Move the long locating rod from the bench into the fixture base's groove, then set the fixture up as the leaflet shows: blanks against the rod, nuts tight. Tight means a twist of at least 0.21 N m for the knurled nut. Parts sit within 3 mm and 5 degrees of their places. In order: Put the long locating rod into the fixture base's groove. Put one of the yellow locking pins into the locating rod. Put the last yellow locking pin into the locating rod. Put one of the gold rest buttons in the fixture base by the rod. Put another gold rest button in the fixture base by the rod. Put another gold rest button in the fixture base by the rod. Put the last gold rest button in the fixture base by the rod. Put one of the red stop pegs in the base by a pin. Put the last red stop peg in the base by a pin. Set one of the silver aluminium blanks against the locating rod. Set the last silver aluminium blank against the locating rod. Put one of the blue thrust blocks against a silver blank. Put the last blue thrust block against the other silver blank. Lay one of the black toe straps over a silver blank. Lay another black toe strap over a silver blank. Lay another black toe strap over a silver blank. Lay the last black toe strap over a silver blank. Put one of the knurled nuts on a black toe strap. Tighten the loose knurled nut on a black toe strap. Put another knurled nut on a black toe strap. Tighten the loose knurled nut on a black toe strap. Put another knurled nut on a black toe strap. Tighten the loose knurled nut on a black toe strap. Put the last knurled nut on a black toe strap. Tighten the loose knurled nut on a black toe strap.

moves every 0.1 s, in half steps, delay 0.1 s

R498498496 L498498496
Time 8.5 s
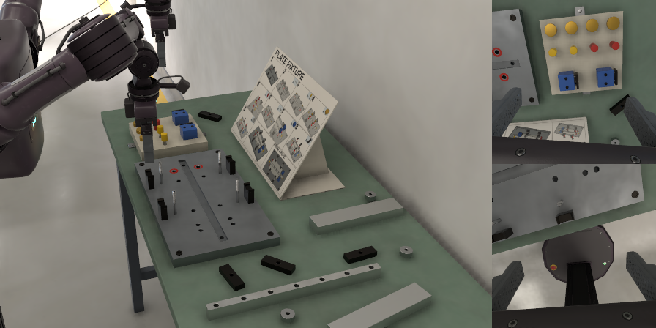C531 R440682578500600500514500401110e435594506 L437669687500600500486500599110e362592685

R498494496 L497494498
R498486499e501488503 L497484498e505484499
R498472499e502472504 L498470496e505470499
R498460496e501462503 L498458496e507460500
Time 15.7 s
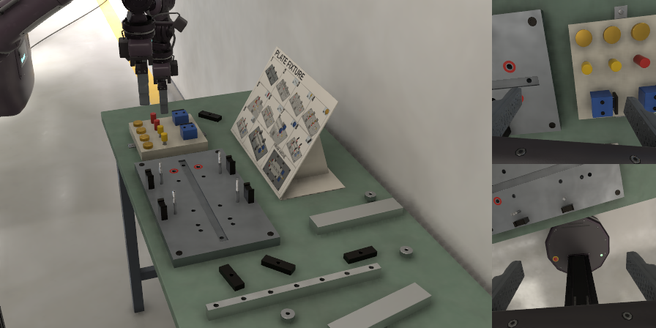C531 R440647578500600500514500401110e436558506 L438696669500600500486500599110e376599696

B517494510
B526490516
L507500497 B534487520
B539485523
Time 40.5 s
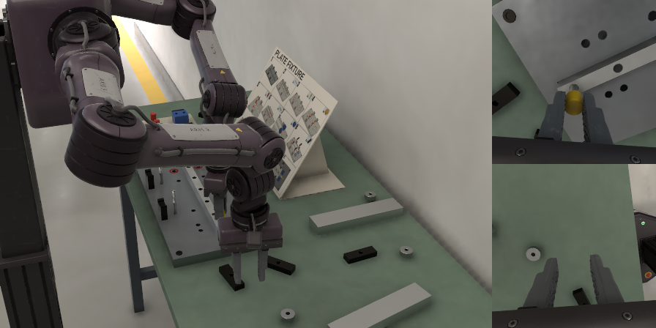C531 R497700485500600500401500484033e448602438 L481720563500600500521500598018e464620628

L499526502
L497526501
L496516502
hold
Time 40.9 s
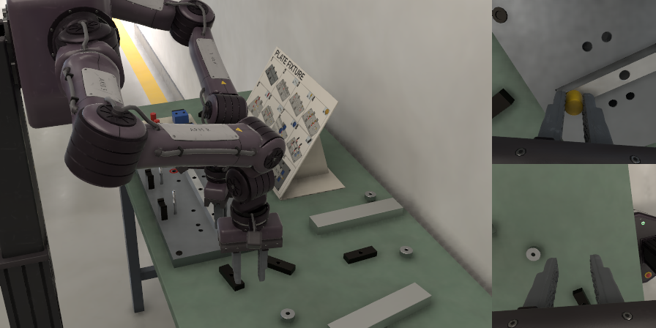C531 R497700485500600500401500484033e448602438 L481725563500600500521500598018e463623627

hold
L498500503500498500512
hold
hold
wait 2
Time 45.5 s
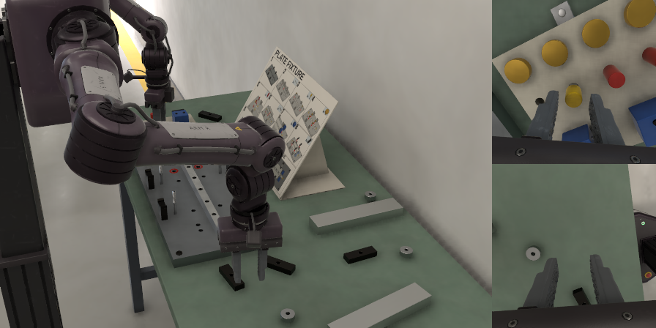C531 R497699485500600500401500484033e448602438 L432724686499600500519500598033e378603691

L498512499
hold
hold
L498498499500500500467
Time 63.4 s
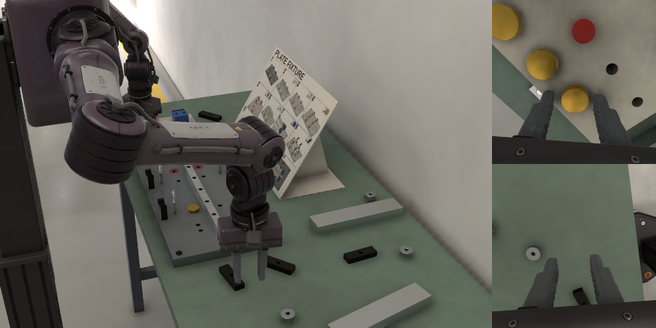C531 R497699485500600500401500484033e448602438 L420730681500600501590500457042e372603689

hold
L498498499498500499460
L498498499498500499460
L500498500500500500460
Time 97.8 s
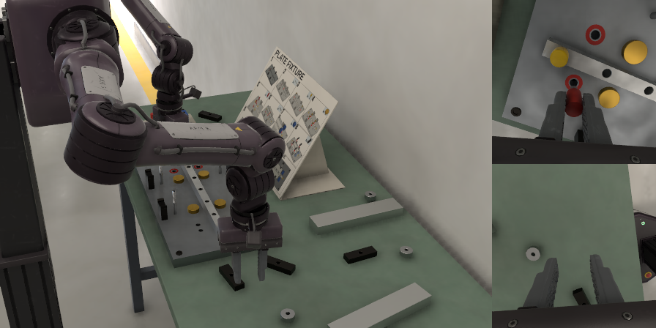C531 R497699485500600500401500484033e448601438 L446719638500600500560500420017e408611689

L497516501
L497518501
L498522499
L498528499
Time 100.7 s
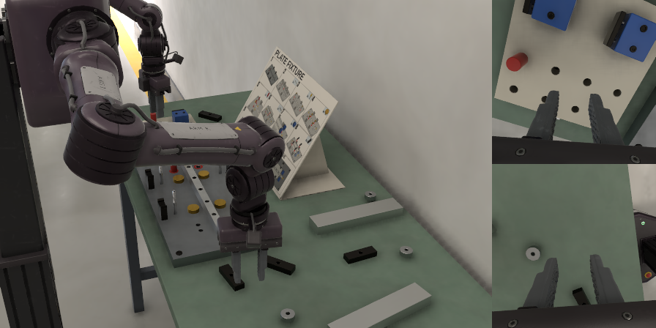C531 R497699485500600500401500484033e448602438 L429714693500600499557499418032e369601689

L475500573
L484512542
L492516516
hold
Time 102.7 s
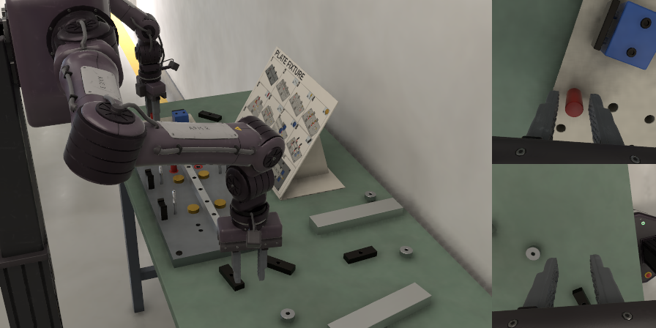C531 R497699485500600500401500484033e448602438 L424727709500600500556500417021e376604690

hold
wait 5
L498498496
hold
hold
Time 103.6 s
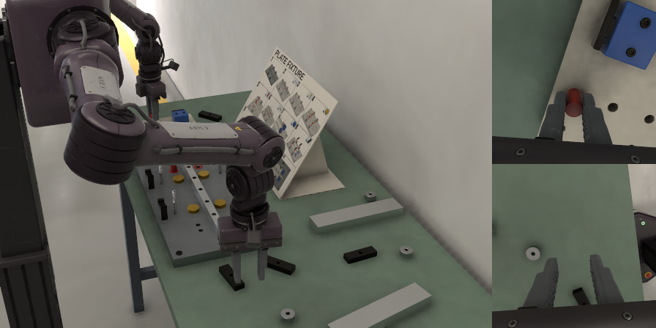C531 R497699485500600500401500484033e448602438 L424727709500600500556500417017e375604690

hold
L498482499
L499462497
L501438491
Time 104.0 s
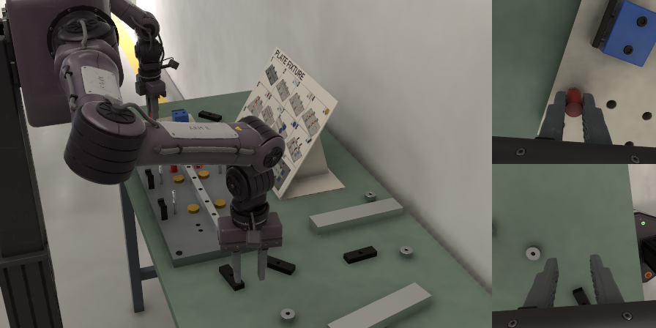C531 R497699485500600500401500484033e448602438 L424724709500600500556500417017e373603690

L503422476
L511440443500498500500
L517470413
L524484398
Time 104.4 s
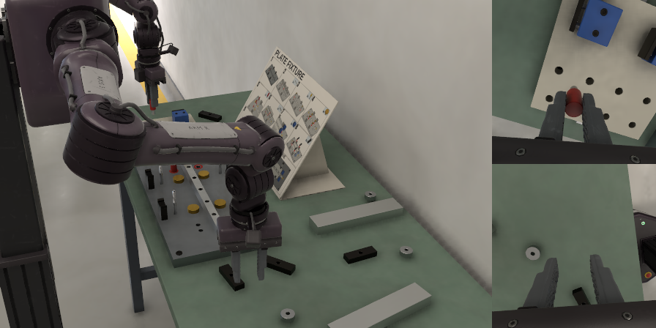C531 R497699485500600500401500484033e448602438 L426712698500600500557500418017e366600688

L525488396
L522488397500498500500
L520488396
L520488396498498499500
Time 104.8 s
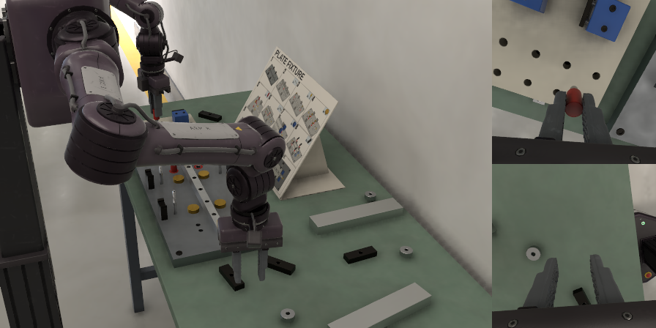C531 R497699485500600500401500484033e448602438 L432709675500600501557500418017e370601689

L522488397
L522488397
L522488397499498502500e583518513
L524488398e596518511
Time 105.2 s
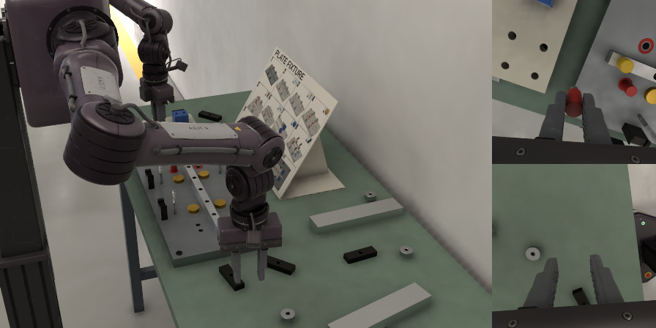C531 R497699485500600500401500484033e448602438 L436707655500600500558500419017e378604691

L523486399e607520501
L520488400500498500500
L519488406
L513492428
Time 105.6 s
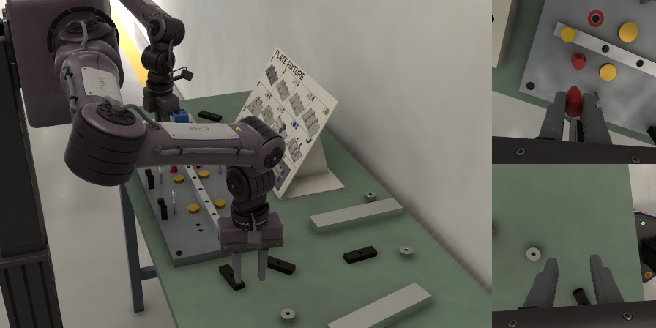C531 R497699485500600500401500484033e448602438 L442704633500600500559500419017e401608691

L507494453
L503496479
hold
hold
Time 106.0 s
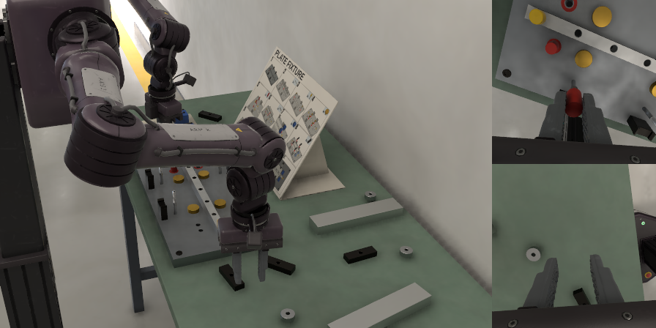C531 R497700485500600500401500484033e448602438 L444703624500600500559500420017e415612688

hold
hold
hold
L497500501
L496500502
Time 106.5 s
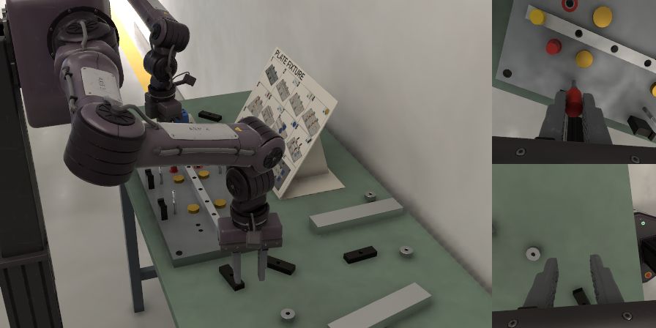C531 R497700485500600500401500484033e448602438 L444703624500600500559500420017e415612688

hold
hold
hold
B503501500
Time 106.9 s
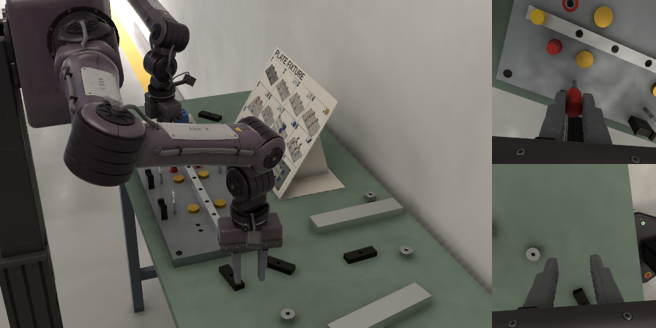C531 R497699485500600500401500484033e448602438 L443704625500600500559500420017e414612688

B512505500
B525511501
B535515502
B540517502
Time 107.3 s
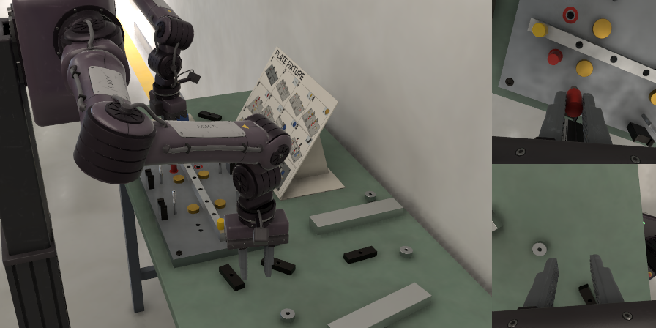C531 R504699491500600500401500484033e456602445 L450703631500600500560500420017e421612695

B539517502
B534515502
B524510501
B511505500
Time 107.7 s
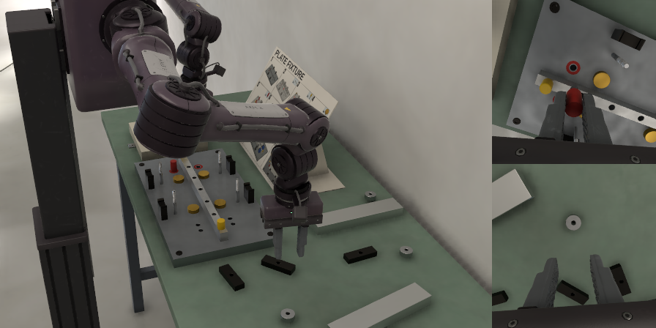C531 R518700504499600499401499483033e467602455 L463704643499600499560500420017e431612704

hold
hold
hold
hold
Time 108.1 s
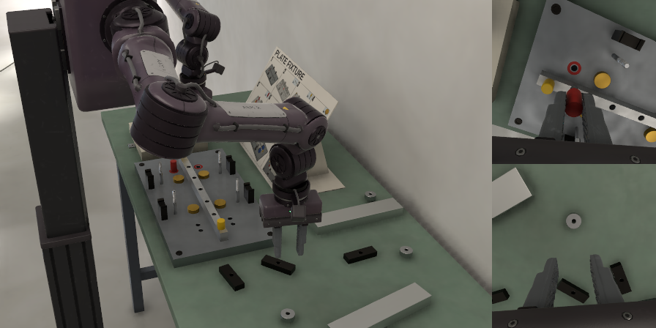C531 R516699503500600500401500483033e468602456 L461703642500600500560500420017e433612706

hold
hold
hold
hold
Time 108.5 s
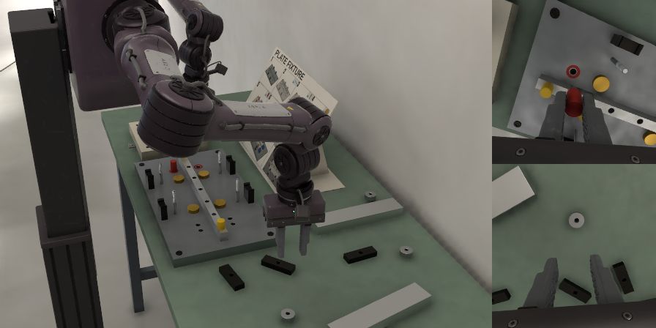C531 R518700504499600500401499483033e469602457 L463704643500600500560500420017e433612706

hold
L497500501
L499510502
L499542502
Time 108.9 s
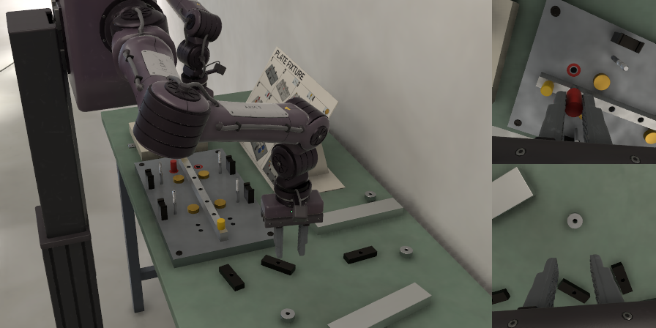C531 R517699503500600500401500483033e469602457 L463704643500600500560500420017e433612706

L497572501
L495566501
L495544501
L497520501499498497500
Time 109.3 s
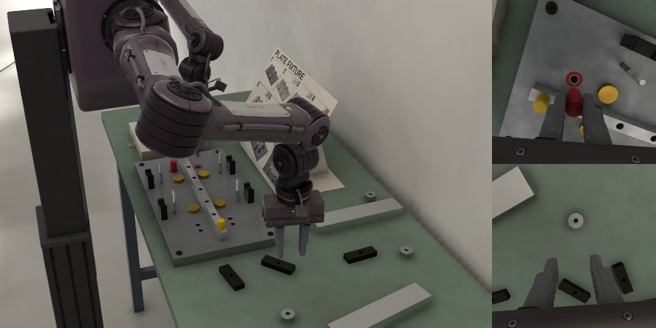C531 R518699504500600500401500483033e469602457 L463718643500600500560500420017e433618705

hold
L497498501500500500500
hold
hold
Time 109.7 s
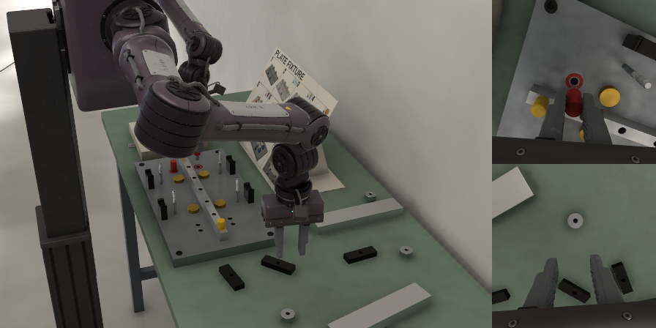C531 R518699504500600500401500483033e469602457 L462718643500600500560500420017e433618705

L499506502
L499514502
L497518501
L497516501
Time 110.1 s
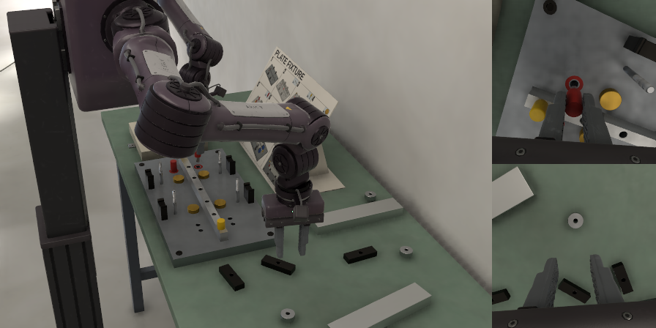C531 R518700504500600500401500483033e469602457 L463721643500600500560500420017e433619704

L497518501
L497522501
L498528499
L497530501
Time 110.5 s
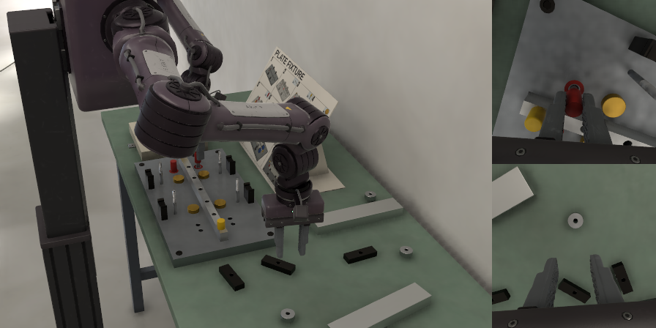C531 R518699504500600500401500483033e469602457 L462726643500600500560500420017e434622703

L497520501
hold
hold
L497502501500500500511
hold
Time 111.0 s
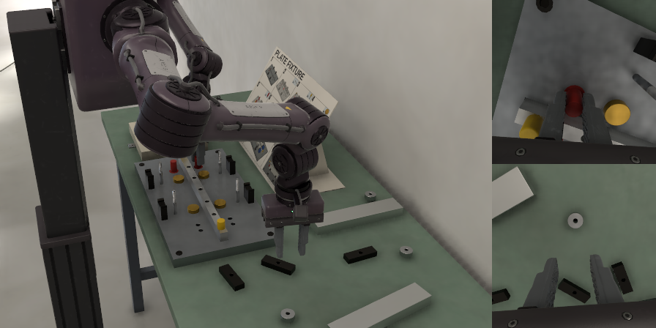C531 R518700504500600500401500483033e469602457 L462729643500600500560500420017e434623703

hold
hold
hold
hold
R498498503500502500540 L497496501
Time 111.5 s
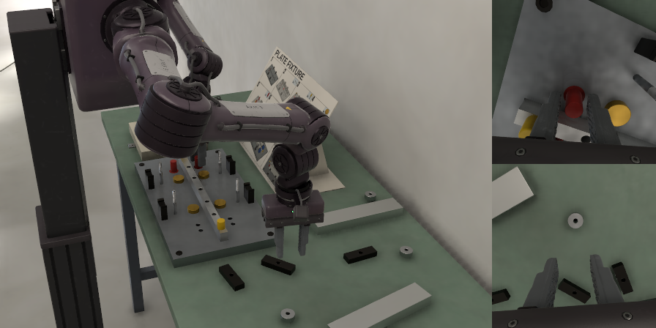C531 R518700504500600500401500483033e469602457 L463729643500600500560500420028e434623703

R505500515500506500500 L497482501
R515502533500514500500 L497464505e498478508
R529506557500526500500 L494444526e474462520
R543508577500536500500 L488432551e442450531
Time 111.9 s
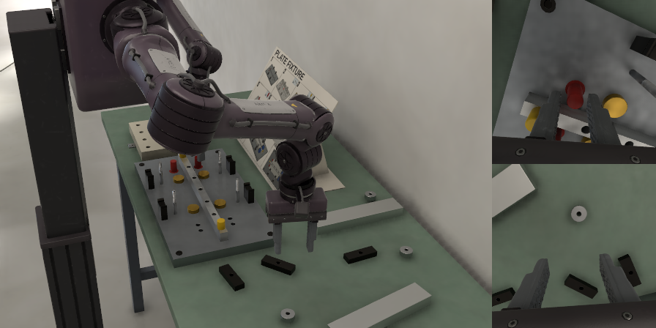C531 R522701510500600500400500495068e478601460 L462721645500600500560500420028e431618705

R545508588500542500500 L480442577e414446530
R546508591499542497500 L475458597
R546508591499542497500 L472466605
R546508591500542500500 L473466603
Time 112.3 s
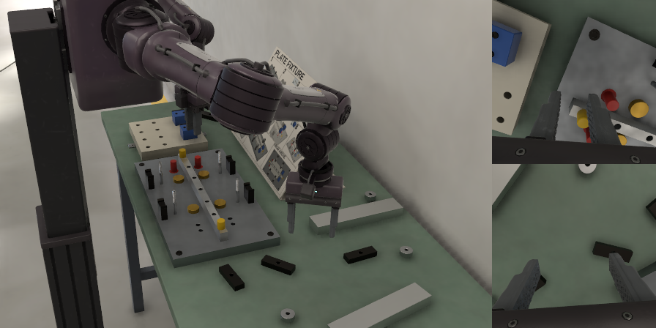C531 R531703527500600499402500522073e495600469 L458712662500600500560500420028e416610710

R547508589501542498500 L474464601
R548510587501542498500 L475464599
R548510587501544498500 L475466599
R550510588500542500500 L477468593
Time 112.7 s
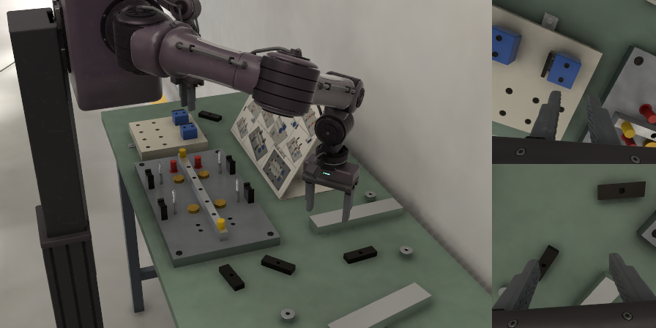C531 R544705550500600500417500556073e513603491 L453703687500600500560500420028e389601707

R550510588500542500500 L481474570
R548508587501542498500 L488484544
R547508584501542498500 L493492519
R547510584501542498500 L498496503
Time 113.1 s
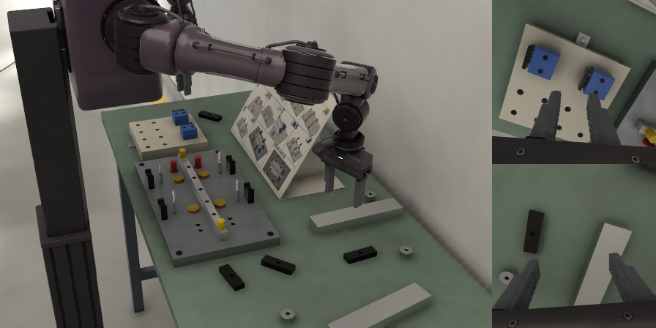C531 R553707567499600499436500577073e520606506 L450700698500600500560500420028e383599705

R547510584501542498500 L499498497
R544510578501538498500
R531516553501526498500
R514522527501514498500
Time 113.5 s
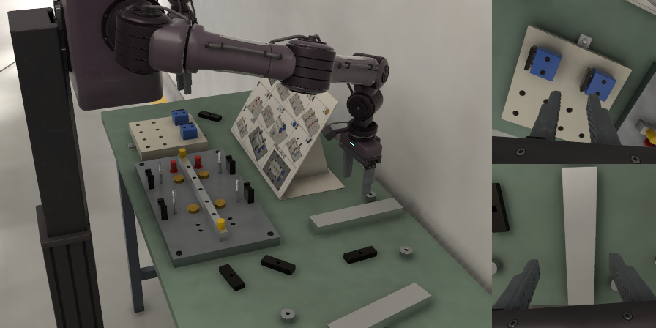C531 R564710585500600500461500592073e523611528 L450700699500600500560500420028e383599705

R504514505
hold
hold
R499500497
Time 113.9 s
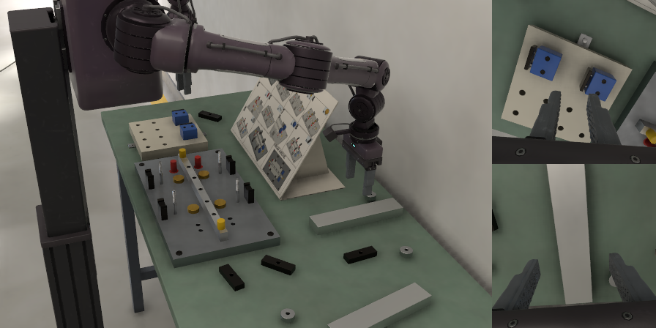C531 R565713587500600500465500594073e522614534 L450700698500600500560500420028e383599705

hold
hold
hold
R498498496500500500500
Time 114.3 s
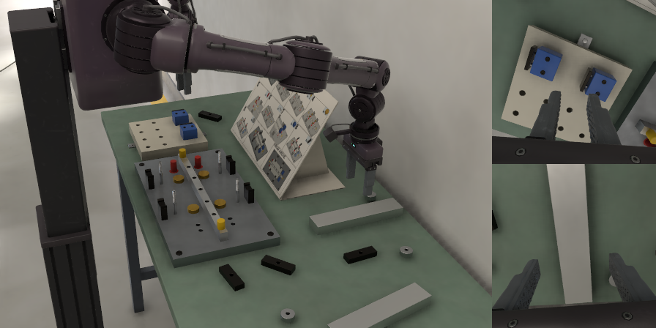C531 R565713588500600500465500594073e522614534 L450700699500600500560500420028e383599705

L499496495
L499496495
hold
hold
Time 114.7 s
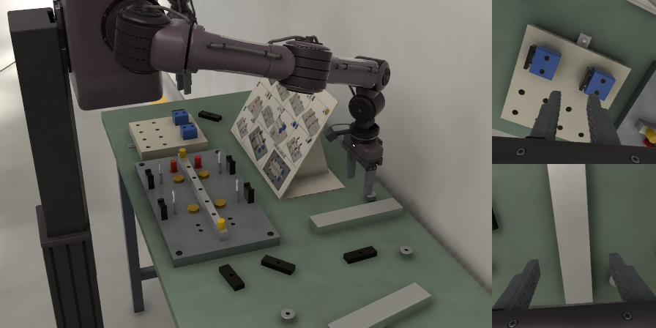C531 R565713587500600500465500594073e522614534 L450699698500600500560500420028e383599705

R498512496
R498528496
R499550497
R501564498
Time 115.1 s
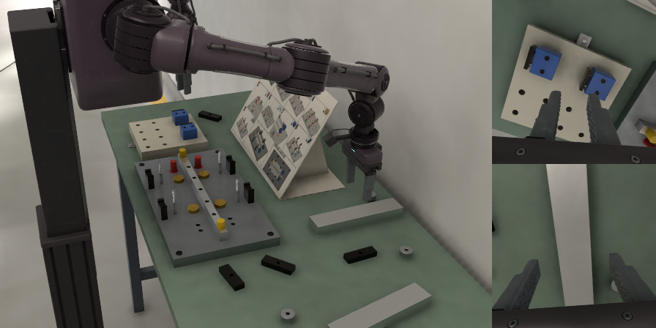C531 R565719587500600500465500594073e521617537 L450699698500600500560500420028e383599705

R499556497
R498536496
R498516496 L498498496
hold
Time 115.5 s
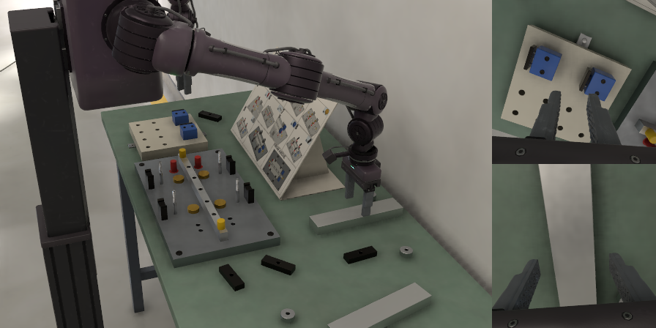C531 R565729587500600500465500594073e519622542 L450700698500600500560500420028e383599705

hold
hold
hold
hold
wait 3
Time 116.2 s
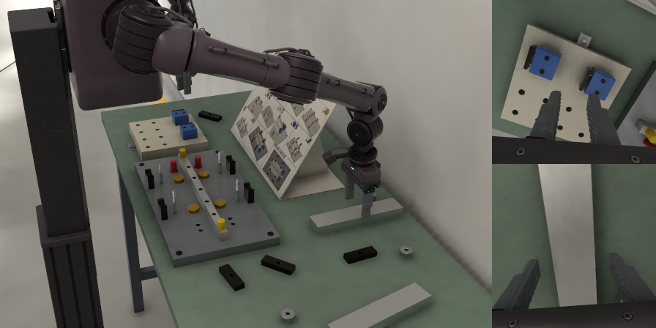C531 R565728587500600500465500594073e519622542 L450700698500600500560500420028e383599705

R498508496
R498520496
R498526496
R498524496
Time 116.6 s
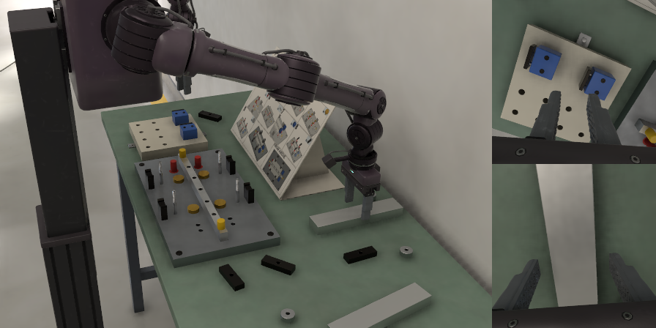C531 R566732587500600500465500594073e518624543 L450700698500600500560500420028e383599705

R497514498
hold
hold
R498496496500500500460
R498496496500500500460
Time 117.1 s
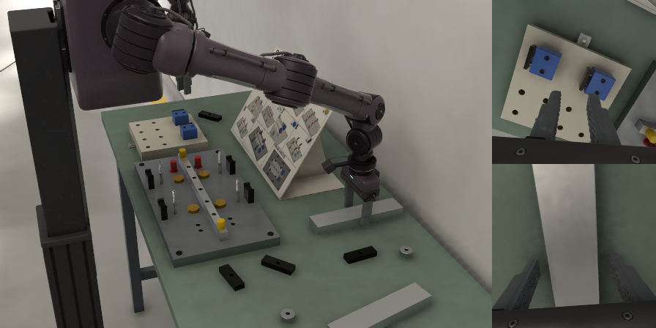C531 R566734587500600500465500594073e517626546 L450700698500600500560500420028e383599705

R498498496500500500460
hold
R495498497500500500460
R495498497500500500460
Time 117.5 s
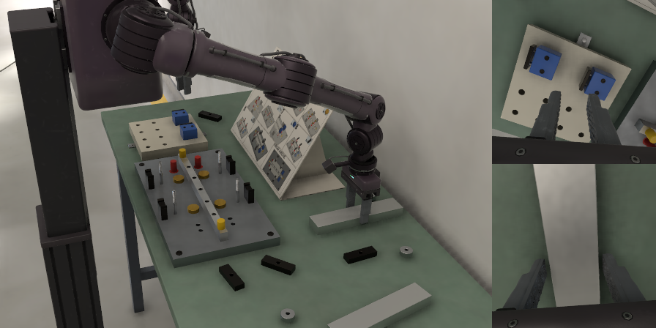C531 R566734587500600500465500594052e517626546 L450700698500600500560500420028e383599705

R496498495500500500490
R496498495500500500490
R496498495500500500490
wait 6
R496482495
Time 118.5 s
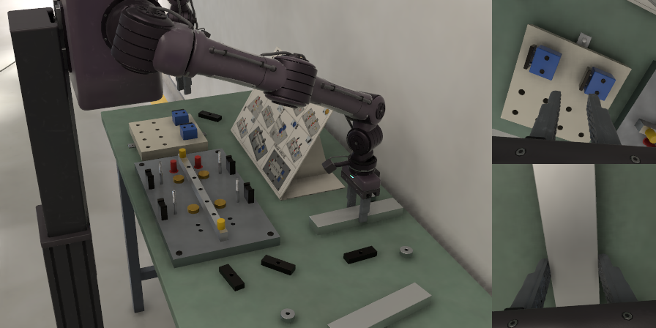C531 R566734587500600500465500594050e517626546 L450700698500600500560500420028e383599705

R496460495
R497424498
R489396496e528438454
R468396488500492500500e523436439
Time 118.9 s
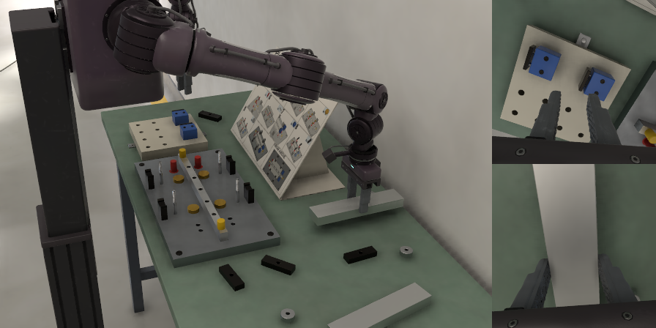C531 R565724587500600500465500594050e520621540 L450700698500600500560500420028e383599705

R441412478500484500500e514450427
R418442470502478501500e506466424
R405466464502472501500
R395482461499470502500
